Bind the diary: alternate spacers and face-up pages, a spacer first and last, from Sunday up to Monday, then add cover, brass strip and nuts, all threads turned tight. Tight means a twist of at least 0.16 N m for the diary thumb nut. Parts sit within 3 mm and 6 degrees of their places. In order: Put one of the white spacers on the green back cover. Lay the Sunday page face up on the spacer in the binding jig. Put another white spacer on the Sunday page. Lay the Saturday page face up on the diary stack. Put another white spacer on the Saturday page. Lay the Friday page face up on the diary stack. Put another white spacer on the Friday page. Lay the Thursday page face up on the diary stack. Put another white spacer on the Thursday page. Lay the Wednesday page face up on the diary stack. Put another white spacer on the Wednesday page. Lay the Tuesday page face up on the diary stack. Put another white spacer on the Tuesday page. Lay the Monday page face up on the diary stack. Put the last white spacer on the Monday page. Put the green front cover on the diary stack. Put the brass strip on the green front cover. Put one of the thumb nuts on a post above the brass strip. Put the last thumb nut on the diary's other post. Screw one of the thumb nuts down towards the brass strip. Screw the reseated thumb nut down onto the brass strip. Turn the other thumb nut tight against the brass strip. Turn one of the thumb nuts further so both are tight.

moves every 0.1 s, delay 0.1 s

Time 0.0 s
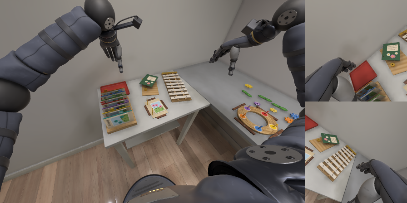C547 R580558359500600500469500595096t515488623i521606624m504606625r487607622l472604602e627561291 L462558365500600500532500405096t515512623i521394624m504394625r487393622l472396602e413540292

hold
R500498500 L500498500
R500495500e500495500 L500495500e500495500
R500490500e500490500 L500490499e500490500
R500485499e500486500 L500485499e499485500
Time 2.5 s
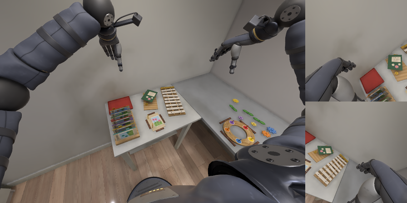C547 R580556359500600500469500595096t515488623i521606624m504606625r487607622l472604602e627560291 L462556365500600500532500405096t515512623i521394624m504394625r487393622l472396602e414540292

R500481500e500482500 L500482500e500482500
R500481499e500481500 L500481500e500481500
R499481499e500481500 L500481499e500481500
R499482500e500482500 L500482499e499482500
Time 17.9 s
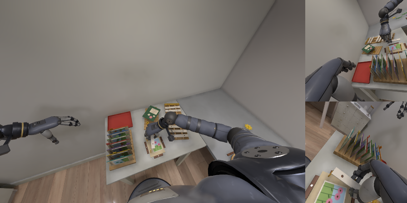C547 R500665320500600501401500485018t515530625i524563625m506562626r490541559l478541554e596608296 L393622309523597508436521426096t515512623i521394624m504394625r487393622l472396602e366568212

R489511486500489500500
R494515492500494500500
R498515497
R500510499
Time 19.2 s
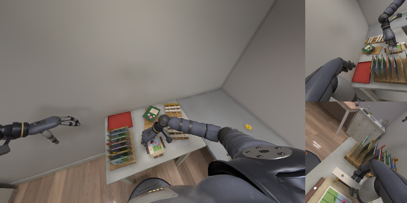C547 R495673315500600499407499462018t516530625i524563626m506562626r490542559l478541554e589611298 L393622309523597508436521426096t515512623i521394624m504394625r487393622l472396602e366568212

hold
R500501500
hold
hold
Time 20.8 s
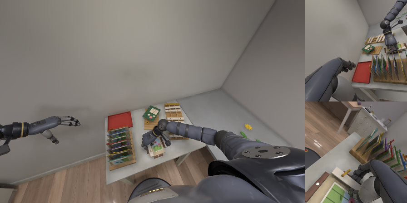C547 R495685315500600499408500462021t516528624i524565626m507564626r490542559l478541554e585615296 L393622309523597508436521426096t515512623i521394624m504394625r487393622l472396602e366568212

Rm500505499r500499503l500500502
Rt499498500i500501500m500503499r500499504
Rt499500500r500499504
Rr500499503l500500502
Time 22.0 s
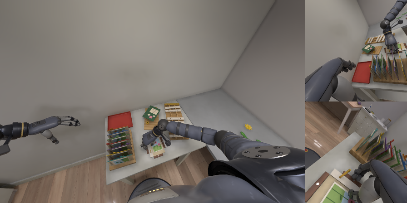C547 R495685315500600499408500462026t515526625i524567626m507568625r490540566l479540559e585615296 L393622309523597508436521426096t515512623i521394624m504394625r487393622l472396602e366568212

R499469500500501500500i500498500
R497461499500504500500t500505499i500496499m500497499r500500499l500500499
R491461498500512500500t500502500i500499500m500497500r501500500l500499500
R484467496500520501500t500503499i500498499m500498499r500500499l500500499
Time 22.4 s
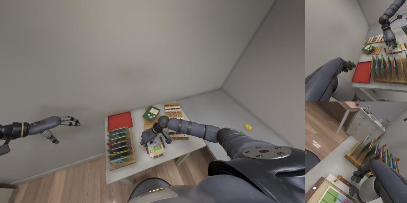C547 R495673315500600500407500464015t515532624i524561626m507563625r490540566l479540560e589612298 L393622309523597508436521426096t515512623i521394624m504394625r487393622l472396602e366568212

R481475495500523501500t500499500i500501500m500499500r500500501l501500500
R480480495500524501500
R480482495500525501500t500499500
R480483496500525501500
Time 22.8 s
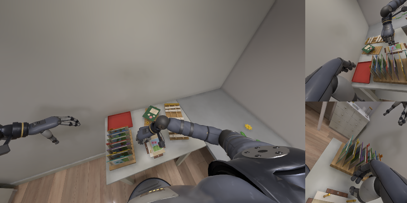C547 R487661313499600500400499495012t515533624i524560625m507561625r490540566l479539559e588614295 L393622309523597508436521426096t515512623i521394624m504394625r487393622l472396602e366568212

R480484495500524501500
R479486495500525501500
R477488495500525501500
R477491495501525501500
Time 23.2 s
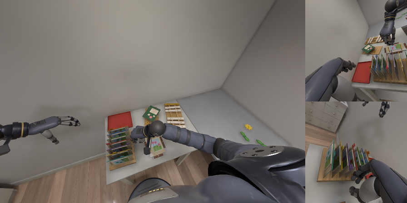C547 R478654311497600501405497531012t515533624i524560625m507561625r490540567l479539559e580622288 L393622309523597508436521426096t515512623i521394624m504394625r487393622l472396602e366568212

R476493495501525501500
R475495494501524501500
R474497494501524500500
R474500494501524500500
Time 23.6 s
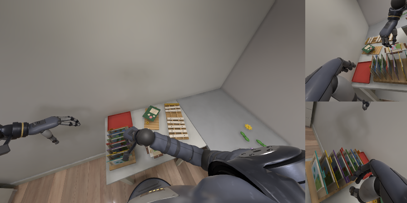C547 R468651309496600502423495563012t515533624i524560625m507560625r490540567l479539559e564630278 L393622309523597508436521426096t515512623i521394624m504394625r487393622l472396602e366568212

R473500495502524500500
R473501494502524500500
R474500494501524500500e460497492
R477501494501521500500e467493506
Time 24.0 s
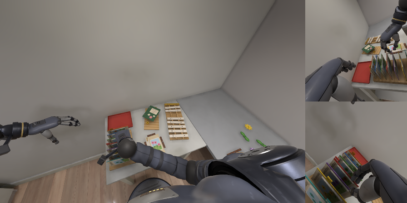C547 R456651306497600505450494587012t515533624i524560625m507560625r490540567l479539559e545633267 L393622309523597508436521426096t515512623i521394624m504394625r487393622l472396602e366568212

R484505498501515500500e479493513
R491511499501508500500e491496512
R497508500500503501500e498498508
hold
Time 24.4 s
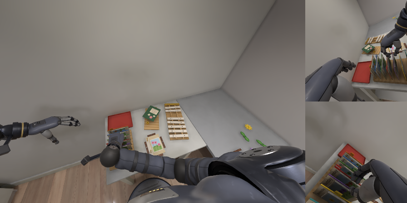C547 R449653305498600507472493596012t515533624i524560625m507560625r490540567l479539559e535630271 L393622309523597508436521426096t515512623i521394624m504394625r487393622l472396602e366568212

R501500499500500500500
hold
hold
R500507501e503499507
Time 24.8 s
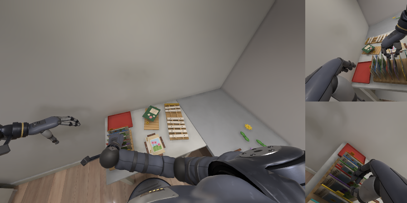C547 R449654305498600507473493596012t515533624i524560625m507560625r490540567l479539559e535630271 L393622309523597508436521426096t515512623i521394624m504394625r487393622l472396602e366568212

R501514501e505498514
R501518501e506497516
R501519500e505496515
R500517500e504496515
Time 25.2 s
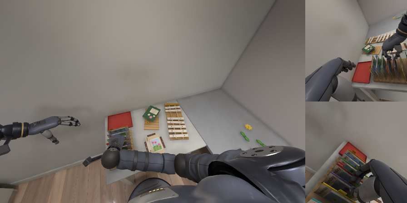C547 R449659305498600507473493596012t515533624i524560625m507560625r490540567l479539559e536629276 L393622309523597508436521426096t515512623i521394624m504394625r487393622l472396602e366568212

R501515500e503496514
R500509500e501497509
Re500499503
hold
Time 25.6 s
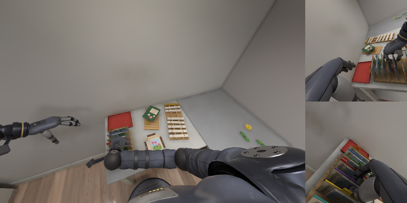C547 R449665305498600507473493596012t515533624i524560625m507560625r490540567l479539559e538628281 L393622309523597508436521426096t515512623i521394624m504394625r487393622l472396602e366568212

Rt500503501i500495500m500496501
hold
Rt500504500i500494500m500495500
Rt500506500i500494500m500494500
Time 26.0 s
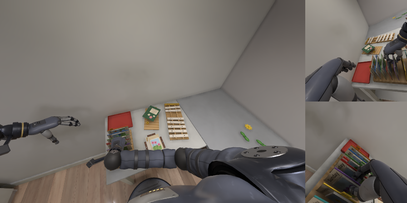C547 R449665305498600507472493596007t515535625i524557626m507558626r490540567l479539559e538628281 L393622309523597508436521426096t515512623i521394624m504394625r487393622l472396602e366568212

Rt500506500i500495500m500494500
Rt500505498i499497498m500498498r500500499
Rt501513495i498495497m499496496r500500497l500500498
Rt502521491i497492496m499493495
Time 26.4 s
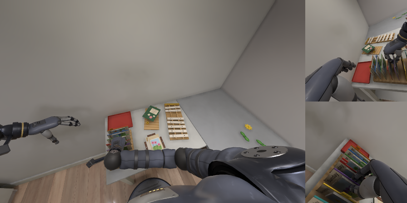C547 R449665305498600507472493596002t515536626i524553626m507554626r490540566l479539559e538628281 L393622309523597508436521426096t515512623i521394624m504394625r487393622l472396602e366568212

Ri498491496m499492496r500500497l500500497
Ri498489495m499490495r500500497
Ri498489496r500500497l501501498
Rr500500497l501501498
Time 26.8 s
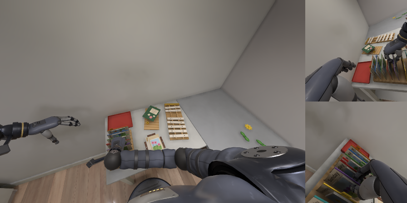C547 R449665305498600507472493596001t515538624i524554625m506554625r490540562l479539556e538628281 L393622309523597508436521426096t515512623i521394624m504394625r487393622l472396602e366568212

Rm499491496r500500497l500501498
hold
R500499500t503520492r500501497l500500498
R500491500
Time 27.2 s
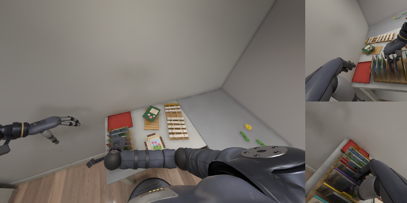C547 R449665305498600507472493596001t515538624i524553626m506554625r490540559l479541554e538628281 L393622309523597508436521426096t515512623i521394624m504394625r487393622l472396602e366568212

R501481500l500501498
R506468501499500502500
R512458503499500504500r499501499e508498510
R519453506498500506500e514497513
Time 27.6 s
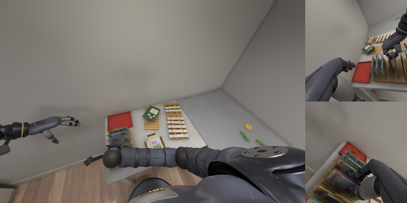C547 R451655305496600506472493596000t515538624i524553626m505554625r490541557l478541551e538628282 L393622309523597508436521426096t515512623i521394624m504394625r487393622l472396602e366568212

R524453507498500508500e518498511
R528457508497504509500t502520492r500502499e520500506
R530465508495508510500e518502501
R529480507494513510500e518504493
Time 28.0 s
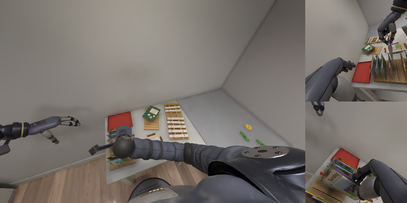C547 R460636308484599503477493597000t515538624i524553626m505554625r490543556l478542551e545627286 L393622309523597508436521426096t515512623i521394624m504394625r487393622l472396602e366568212

R527494507493518509500e516507486
R526502506492520508500e515507482
R525505506492520508500
R525506506491520508500
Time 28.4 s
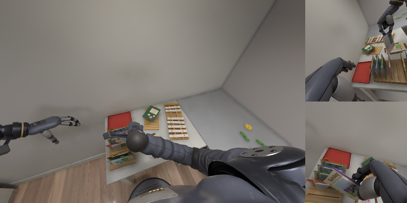C547 R472633311470595498503503600000t515538624i524553626m505554625r490543556l478542551e553630281 L393622309523597508436521426096t515512623i521394624m504394625r487393622l472396602e366569212

R525507506490520508500
R525508506489519508500
R524509507488518507500
R523510507487517507500e511502487
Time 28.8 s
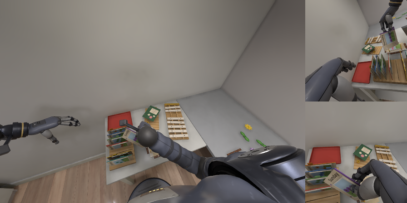C547 R482636313457590494530520593000t515538624i524553626m505554625r490543556l478542551e558632272 L393622309523597508436521426096t515512623i521394624m504394625r487393622l472396602e366568212

R523512506486516507500e516499496
R523513506485515507500e515500495
R523513506484515508500e515499494
R522514506483514508500e517498495
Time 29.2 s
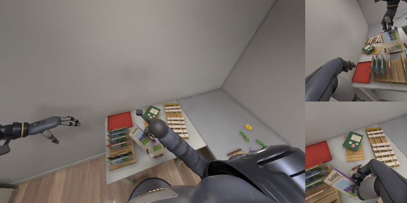C547 R491641316446583487547543577000t515538624i524553626m505554625r490543556l478542551e564632268 L393622309523597508436521426096t515512623i521394624m504394625r487393622l472396602e366568212

R522515506483513509500i497489495e514499491
R522516506483512510500e510500485
R521518505483510511500
R521519505483509513500
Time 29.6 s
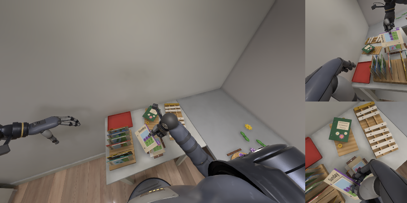C547 R500647318431569478551567553000t515538624i524553625m505554625r490543556l478542551e570632263 L393622309523597508436521426096t515512623i521394624m504394625r487393622l472396602e366569212

R521520506483507514500
R520521505484505515500
R519522505485504516500
R518523505485504517500
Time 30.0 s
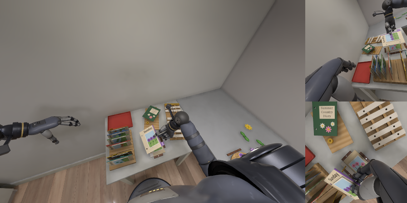C547 R508655320416546471538588529000t515538624i524553625m505554625r490543556l478542551e573632257 L393622309523597508436521426096t515512623i521394624m504394625r487393622l472396602e366568212

R517522505486503517500
R515522503486502516500
R513521503488502514500
R509520502492501509500
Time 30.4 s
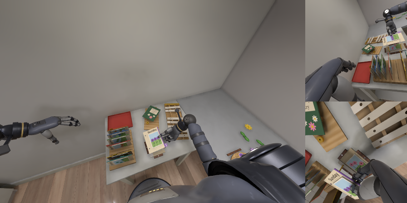C547 R515663322407518468516598508000t515538624i524553625m505554625r490543556l478542551e574632255 L393622309523597508436521426096t515512623i521394624m504394625r487393622l472396602e366568212

R504518501497501504500
R501511500
hold
hold
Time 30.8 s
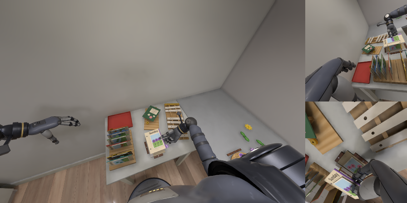C547 R516669322406510468509600503000t515538624i524553625m505554625r490543556l478542551e573632257 L393622309523597508436521426096t515512623i521394624m504394625r487393622l472396602e366568212

R500500500
hold
hold
R500503500
R500505500499499499500
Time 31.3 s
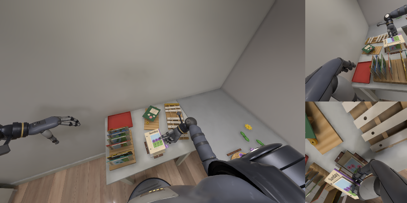C547 R516669322406510468510599503000t515538624i524553625m505554625r490543556l478542551e573632257 L393622309523597508436521426096t515512623i521394624m504394625r487393622l472396602e366568212

R500507500
R500507501
R500507501
R500506500500500499500
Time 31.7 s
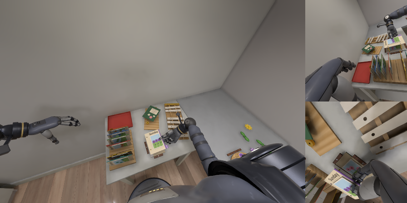C547 R516672322406511467511599503000t515538624i524553625m505554625r490543556l478542551e573632258 L393622309523597508436521426096t515512623i521394624m504394625r487393622l472396602e366568212

R500506499
R500506500
hold
hold
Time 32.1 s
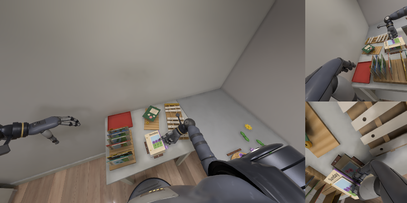C547 R516675322406512467512599502000t515538624i524553625m505554625r490543556l478542551e572632258 L393622309523597508436521426096t515512623i521394624m504394625r487393622l472396602e366568212

R500500500
hold
Rt503518493m500492496
R500504500501500498500t502515494i498491496m500494497
R500508500501500495500t502513496i498492497m500495498
R500509500502500492500t502512496i498493497m500496498
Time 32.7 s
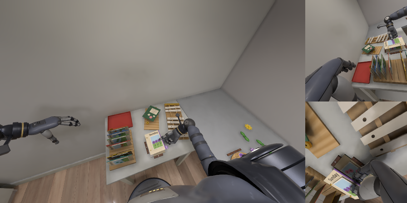C547 R516676322406513467513599503001t515538624i524553625m506554625r490543556l478542551e572632258 L393622309523597508436521426096t515512623i521394624m504394625r487393622l472396602e366568212

R499508499504500490500t502511497i499494498
R497506498505500487500t502510497m500497498
R497504498505500485500t501507498i499496499m500497499
R497501499505500484500t500503499i499499499m500499499
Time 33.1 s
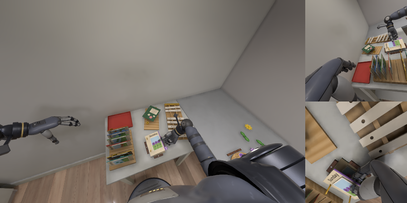C547 R516680322409528468527596508001t515537625i524553625m506554625r490543556l478542551e573632257 L393622309523597508436521426096t515512623i521394624m504394625r487393622l472396602e366568212

R498499500506500484500t500499500i499501500m500501500
R498498500506500484500t500498500i500502500m500502500
R498499499506500484500t500497500i500503500m500503500
R499498500506500485500t500496500i500504500m500504500
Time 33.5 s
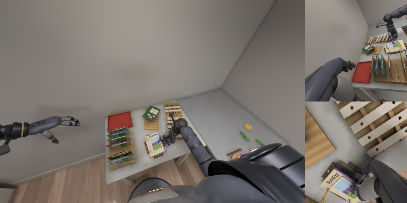C547 R515681322419551472549586516005t514535625i523555626m506556626r490543556l478542551e573632256 L393622309523597508436521426096t515512623i521394624m504394625r487393622l472396602e366568212

R500498500505500487500t500498500i500504500m500504500r500499501l500500501
R504499501504500490500i500503500r500498504
R507500502503500492500r500499503l501498505
R510501503502500493500t501500500r500499506l500499503
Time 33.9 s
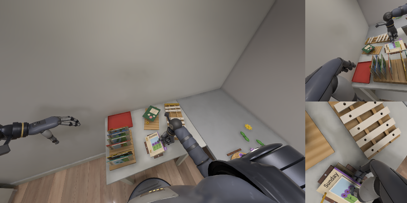C547 R516681322431568477564573522012t514533625i523559625m506560625r490542557l478542552e572632257 L393622309523597508436521426096t515512623i521394624m504394625r487393622l472396602e366568212

R510500503502499494500l501497504
R506500502r500500502l501498503
Rr500500502l501499503
Rr500500502
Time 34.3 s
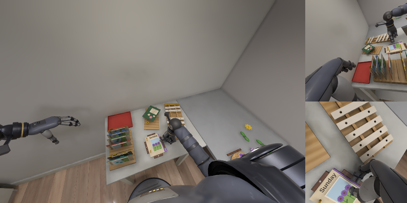C547 R520681323437574478570567524013t515533625i523560625m506561625r490541563l479538557e573632258 L393622309523597508436521426096t515512623i521394624m504394625r487393622l472396602e366568212

Rr500500502
R501499500r500500502l500501501
R508494502r500499501
R515489506500499499500t500496500i500504500m500504500r500499501
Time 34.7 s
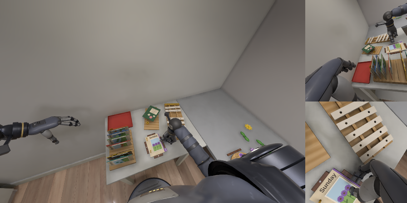C547 R520681324436574478570567524013t515533625i523560625m506561625r490541565l479539559e573632258 L393622309523597508436521426096t515512623i521394624m504394625r487393622l472396602e366568212

R519484514503492495500t500492500i500508500m500508500
R519481523506484491500
R516482527508479489500t500496500
R513484527509477488500
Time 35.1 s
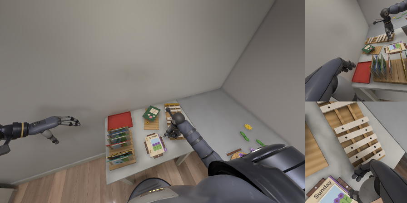C547 R528674331447581474571559539027t515526625i523567625m506568625r490540566l479539559e578630264 L393622309523597508436521426096t515512623i521394624m504394625r487393622l472396602e366568212

R512486527510476488500
R512487527510475488500
R513490529511475489500
R514493532512476491500
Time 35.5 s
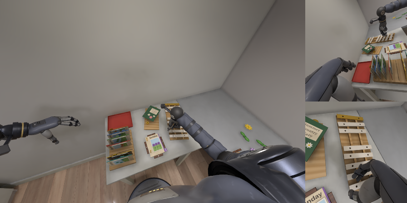C547 R535669342473592472559539570028t515525625i523568625m506569625r490540566l479539559e585625276 L393622309523597508436521426096t515512623i521394624m504394625r487393622l472396602e366568212

R517499535513476493500
R519503536513475494500e523482512
R520505538513475495500
R521507538513475496500
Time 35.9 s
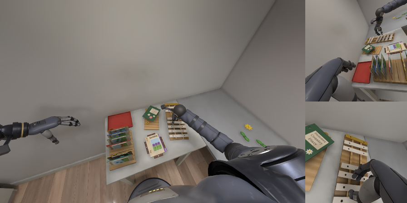C547 R543669358493598483532518593028t515525625i523568625m506569625r490540566l479539559e593618283 L393622309523597508436521426096t515512623i521394624m504394625r487393622l472396602e366568212

R519511536513476497500
R517515531511480498500
R510519519507488499500
R503520507
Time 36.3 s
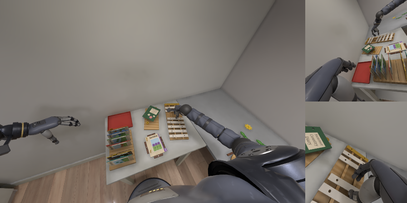C547 R551674373501600498501502600028t515525625i523568625m506569625r490540566l479539559e599612286 L393622309523597508436521426096t515512623i521394624m504394625r487393622l472396602e366568212

R499514500
hold
R500501499
hold
